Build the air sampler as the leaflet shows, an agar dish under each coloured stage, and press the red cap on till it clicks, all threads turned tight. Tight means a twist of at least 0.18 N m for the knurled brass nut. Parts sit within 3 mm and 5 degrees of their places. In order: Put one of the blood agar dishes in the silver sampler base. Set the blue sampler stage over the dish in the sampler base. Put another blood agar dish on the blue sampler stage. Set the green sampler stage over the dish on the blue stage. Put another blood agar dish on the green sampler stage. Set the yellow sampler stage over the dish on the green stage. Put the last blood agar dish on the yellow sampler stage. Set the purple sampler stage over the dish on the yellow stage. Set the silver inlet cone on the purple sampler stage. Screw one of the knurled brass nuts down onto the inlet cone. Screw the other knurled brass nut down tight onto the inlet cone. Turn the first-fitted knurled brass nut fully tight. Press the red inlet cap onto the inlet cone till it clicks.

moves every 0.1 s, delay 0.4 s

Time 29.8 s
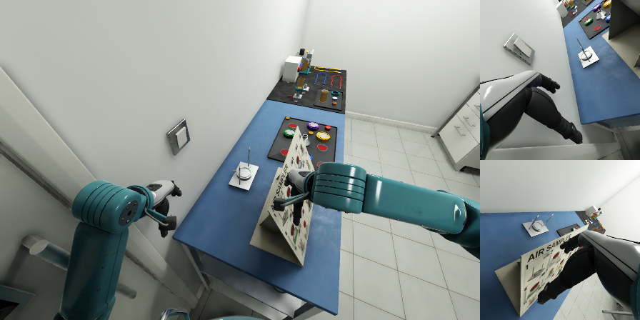C544 R536604321500600500502500600096t515488623i521606624m504606625e606570282 L454610315500600500498500400096t515512623i521394624m504394625e429611245 E502545

hold
E491500
E467501
E434502
E402502
E378503
E368503
E372503
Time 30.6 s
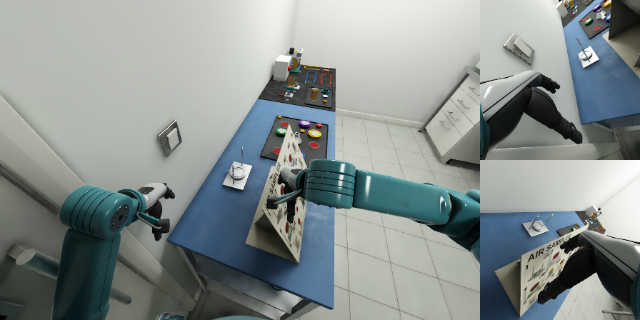C544 R528604323500600500494500600096t515488623i521606624m504606625e602570290 L448610311500600500506500400096t515512623i521394624m504394625e428611239 E497545

E390502
E421502
hold
hold
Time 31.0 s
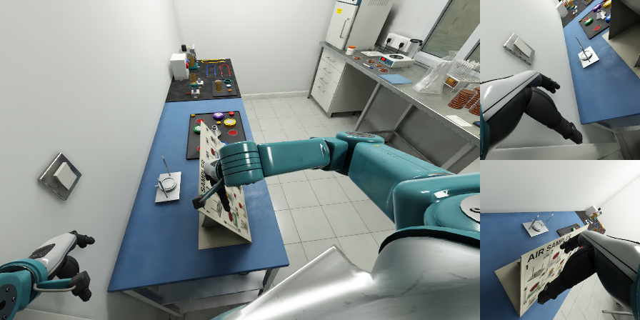C545 R478604324500600500445500584096t515488623i521606624m504606625e558570332 L414610274500600500555500416096t515512623i521394624m504394625e433611201 E467545

hold
hold
hold
hold
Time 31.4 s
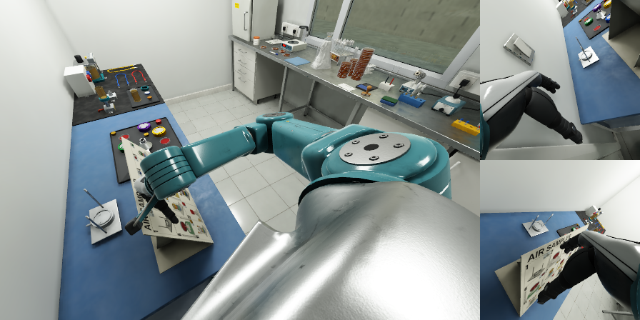C545 R449604312500600500421500561096t515488623i521606624m504606625e521570345 L405610243500600500579500439096t515512623i521394624m504394625e446611181 E448546

hold
R502491503
R505482509
R512477521
R519478533
R524482542
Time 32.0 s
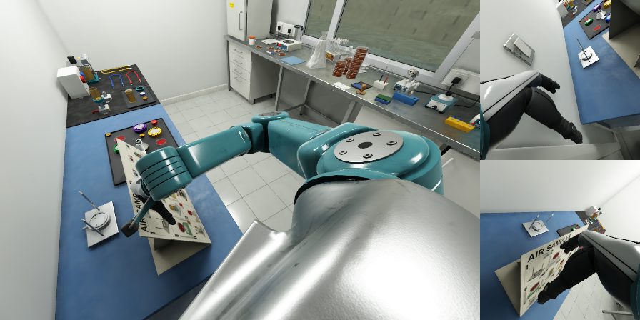C545 R448604311500600500420500560096t515488623i521606624m504606625e520570346 L404610242500600500580500440096t515512623i521394624m504394625e447611180 E447546

R527487546500499500500
R529490546
R530492545
R532493544
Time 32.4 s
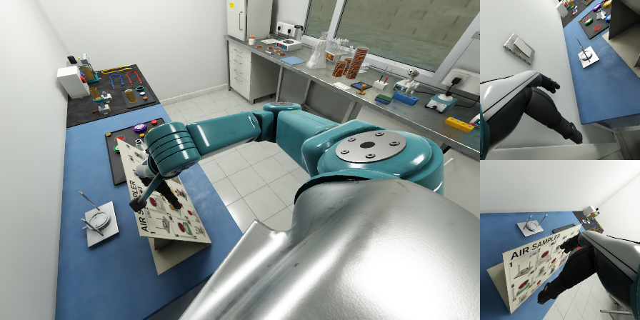C545 R452595319500600500420500560096t515488623i521606624m504606625e528564350 L404610242500600500580500440096t515512623i521394624m504394625e447611180 E447546

R535493542
R537492540
R539492538500499500500
R542493535
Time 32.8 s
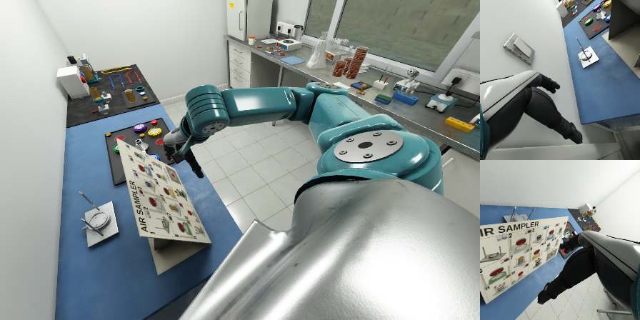C545 R464591339500600500419500559096t515488623i521606624m504606625e552553352 L404610242500600500580500440096t515512623i521394624m504394625e447611180 E447546

R544493533
R544494531e530472474
R543496530e524480476
R537500526e517484481
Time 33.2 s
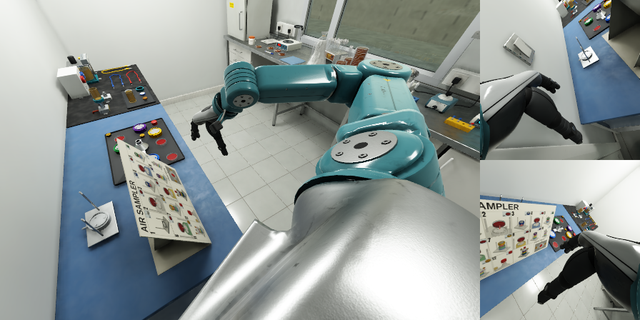C545 R480588356500600500419500559096t515488623i521606624m504606625e573539345 L404610242500600500580500440096t515512623i521394624m504394625e447611180 E447546

R528505520
R517507512
R508508505
hold
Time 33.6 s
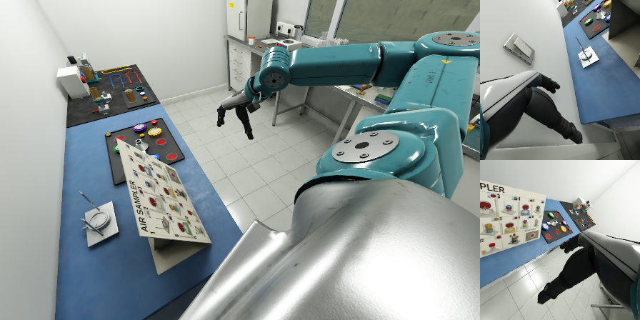C545 R498585370500600500419500558096t515488623i521606624m504606625e587527334 L404610242500600500580500440096t515512623i521394624m504394625e447611180 E447546

hold
hold
B499499502
B496497507
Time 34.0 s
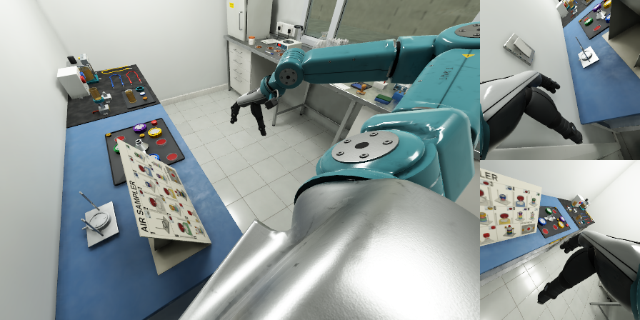C545 R507588376500600500419500558096t515488623i521606624m504606625e590524331 L404610242500600500580500440096t515512623i521394624m504394625e447611180 E447546

B493495514
B489492521
R501500500 B485488529
B481485536
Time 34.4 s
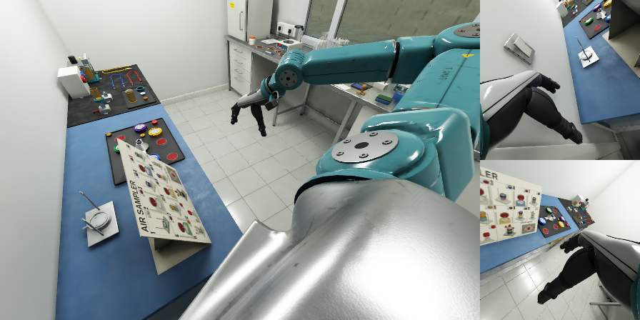C545 R507588376500600500419500558096t515488623i521606624m504606625e590524330 L405610242500600500580500440096t515512623i521394624m504394625e447611180 E447546

B478482542
B476480548
B473477554
B470475560
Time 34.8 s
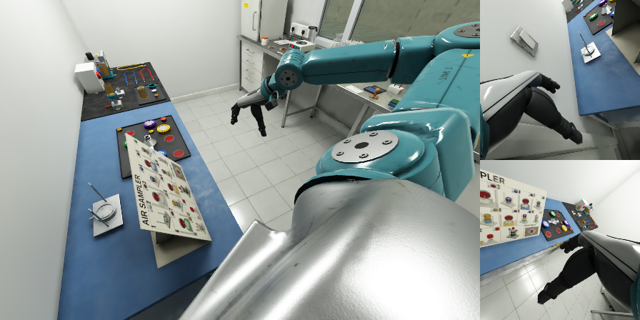C545 R507588376500600500419500558096t515488623i521606624m504606625e590524330 L405610242500600500580500440096t515512623i521394624m504394625e445611181 E447546

B468473565
B466471569
B464469572
B463468575
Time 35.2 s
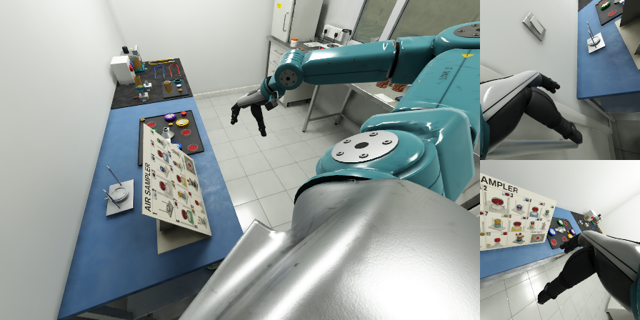C545 R507588376500600500419500558096t515488623i521606624m504606625e590524329 L405610242500600500580500440096t515512623i521394624m504394625e444611181 E447546

B462467577
B461466579
B460465580
B460465581
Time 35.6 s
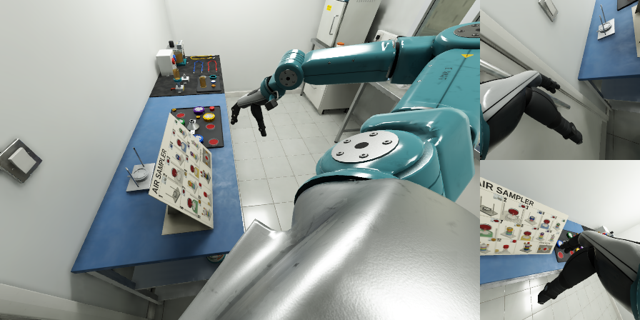C545 R507588376500600500419500558096t515488623i521606624m504606625e590524328 L404610242500600500580500440096t515512623i521394624m504394625e443611182 E447546

B461465581
B461466580
B462467578
B463468575
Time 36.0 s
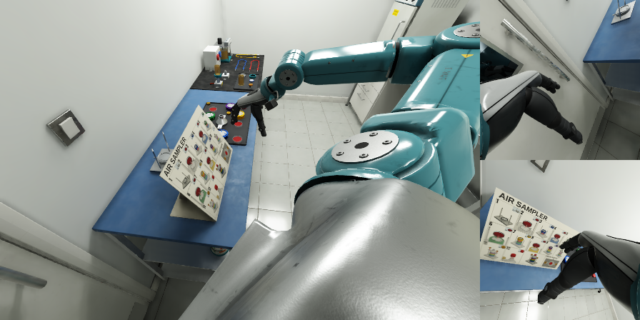C545 R507588376500600500419500558096t515488623i521606624m504606625e590524328 L404610242500600500580500440096t515512623i521394624m504394625e443611182 E447546

B464469572
B466470569
B468472565
B470475560
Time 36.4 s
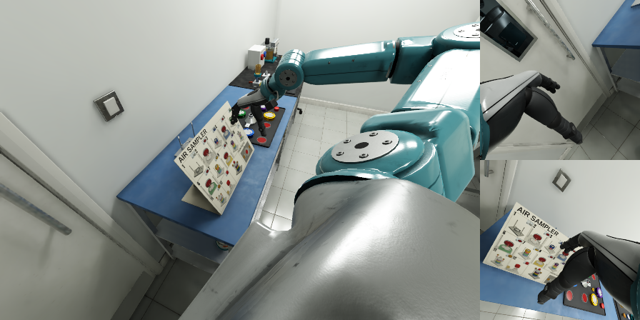C545 R507588376500600500419500558096t515488623i521606624m504606625e590524329 L404610242500600500580500440096t515512623i521394624m504394625e443611182 E447546

B472478554
B475480549
B479482543
B482485536
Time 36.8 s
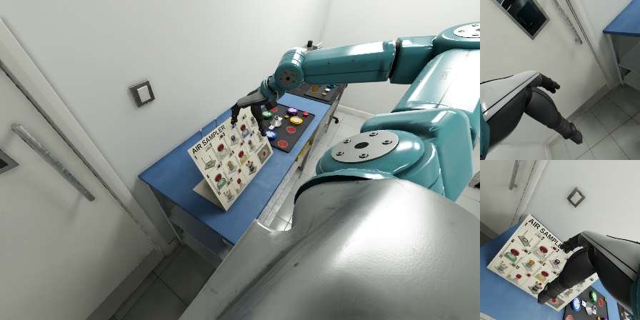C545 R507588376500600500419500558096t515488623i521606624m504606625e590524329 L404610242500600500580500440096t515512623i521394624m504394625e444611181 E447546

B485488529
B488491523
B492494516
B496497508
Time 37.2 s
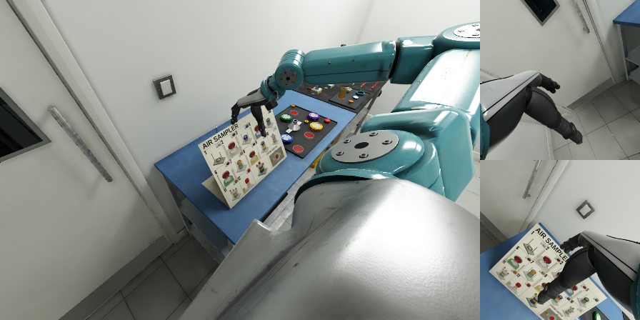C545 R507588376500600500419500558096t515488623i521606624m504606625e590524330 L404610242500600500580500440096t515512623i521394624m504394625e445611181 E447546

B498498502
B498495502
B495490505
B491484509
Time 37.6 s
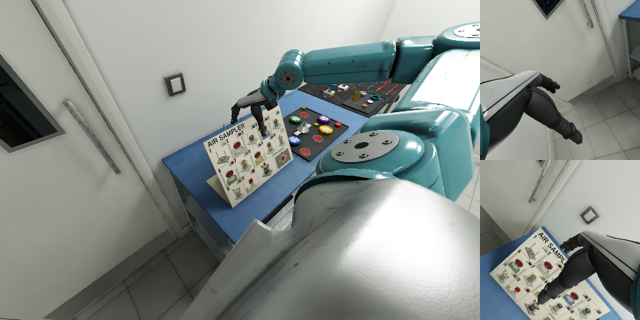C545 R507588376500600500419500558096t515488623i521606624m504606625e590524331 L404610242500600500580500440096t515512623i521394624m504394625e446611180 E447546

B488478512
B486473514
B484469516
B482464519
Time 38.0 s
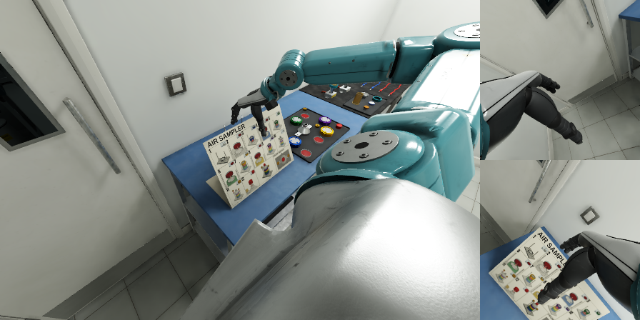C545 R507588376500600500419500558096t515488623i521606624m504606625e590524330 L405610242500600500580500440096t515512623i521394624m504394625e447611180 E447546

B479459522
B477455524
B476452525
B474449527
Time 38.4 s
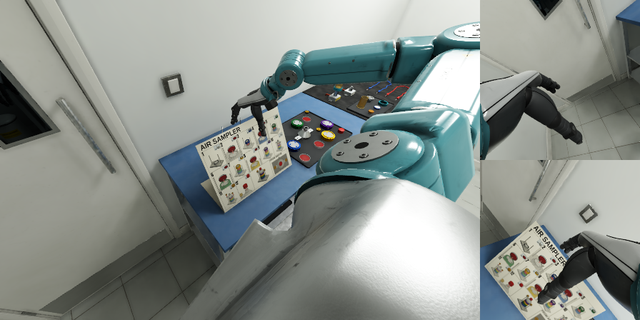C545 R507588376500600500419500558096t515488623i521606624m504606625e589524329 L405610242500600500580500440096t515512623i521394624m504394625e445611180 E447546

B472445529
B471442530
B471440531
B470439532
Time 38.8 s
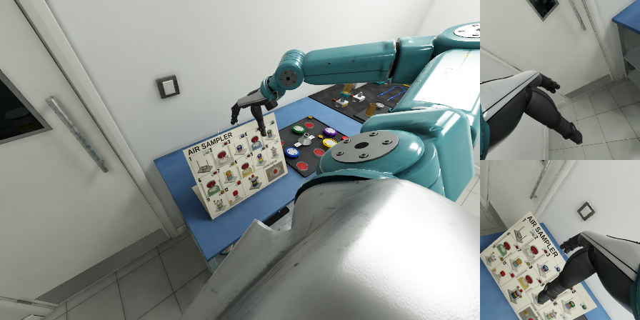C545 R507588376500600500419500558096t515488623i521606624m504606625e588524329 L404610242500600500580500440096t515512623i521394624m504394625e444611179 E447546

B469438533
B469437533
B469436533
B469437533
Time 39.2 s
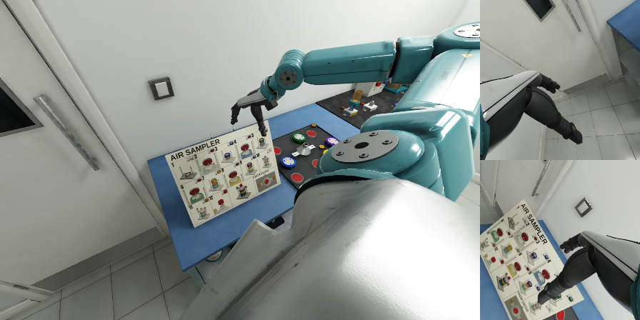C545 R507588376500600500419500558096t515488623i521606624m504606625e587524328 L404610242500600500580500440096t515512623i521394624m504394625e443611179 E447546

B469438533
B469439532
B470440531
B471442530
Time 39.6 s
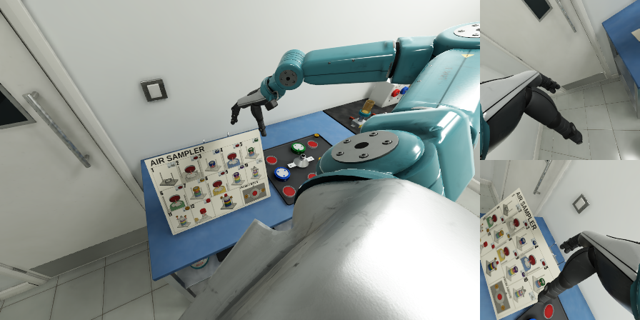C545 R507588376500600500419500558096t515488623i521606624m504606625e587524328 L404610242500600500580500440096t515512623i521394624m504394625e443611179 E447546

B473445529
B474448528
B476451526
B477455524
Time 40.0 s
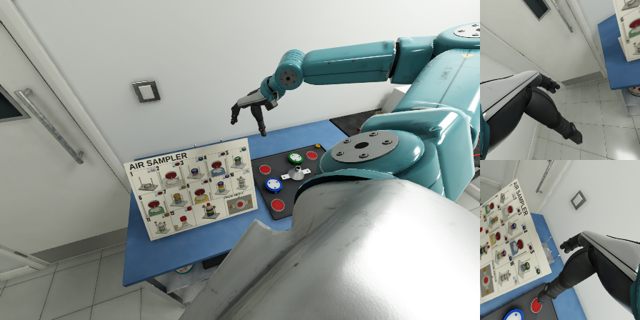C545 R507588376500600500419500558096t515488623i521606624m504606625e588524328 L404610242500600500580500440096t515512623i521394624m504394625e443611179 E447546

B479459521
B481464519
B484469517
B486473514
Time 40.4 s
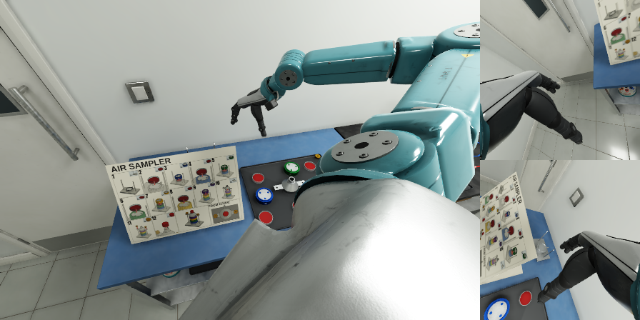C545 R507588376500600500419500558096t515488623i521606624m504606625e588524329 L404610242500600500580500440096t515512623i521394624m504394625e444611179 E447546

B489478511
B492484509
B494489506
B497494503
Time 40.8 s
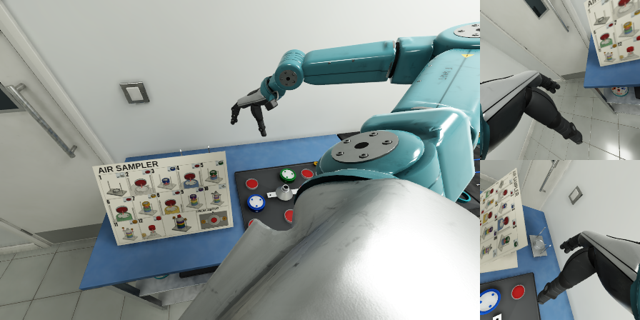C545 R507588376500600500419500558096t515488623i521606624m504606625e589524330 L404610242500600500580500440096t515512623i521394624m504394625e445611179 E447546

hold
hold
hold
R500503500 L500503500
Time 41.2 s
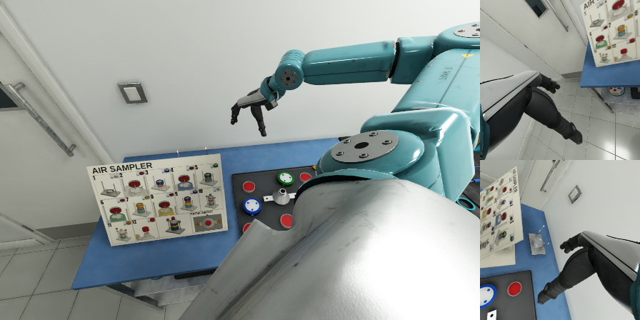C545 R507588376500600500419500558096t515488623i521606624m504606625e590524330 L404610242500600500580500440096t515512623i521394624m504394625e447611180 E447546

R501509500e498503500 L501508500e500509500
R500515500e497507500 L500515500e499516502
R499519500e497513500 L500520500e500521502
R499523500e497514501 L499523500e502522500
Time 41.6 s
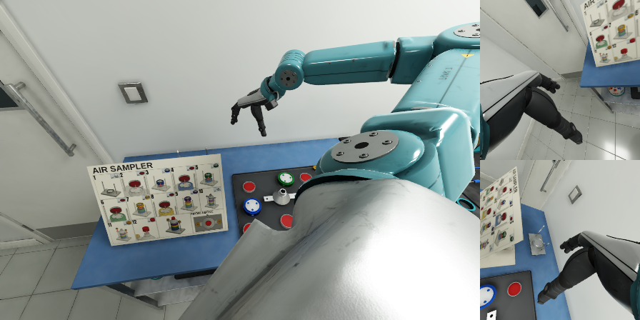C545 R507588376500600500419500558096t515488623i521606624m504606625e590524331 L404610242500600500580500440096t515512623i521394624m504394625e447611180 E447546

R500526500e496515501 L500527500e503522498
R500526500e497516501 L500526500e502522498
R500523500e497516500 L500523500e500522500
R500521500e497516500 L500521500e499522501
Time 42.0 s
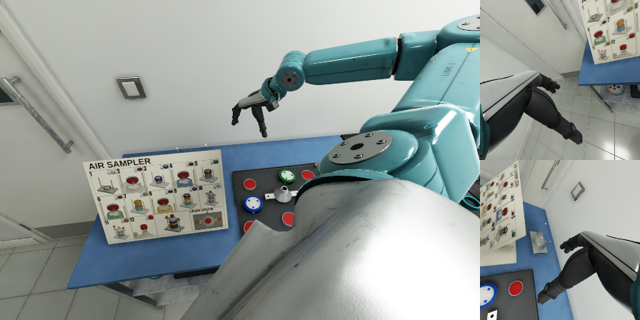C545 R508589376500600500419500558096t515488623i521606624m504606625e590520330 L405611241500600500580500440096t515512623i521394624m504394625e448610179 E447546

R500521500e497516500 L500521500e499522502
R500521500e497517500 L500522501e500522503
R500521500e497517500 L499523501499500499500e500522503
R500521500e497516501 L499524501e500521502
